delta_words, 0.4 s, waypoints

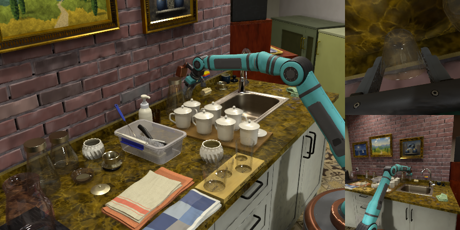R 58 669 1976, -38 86 34, -67 0 -74, 60. Base. Camera 1549, -2 38 92, 100 5 0

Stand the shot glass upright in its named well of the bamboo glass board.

R right 92 up 81 near 118 ccw 13 close 6 B500500500
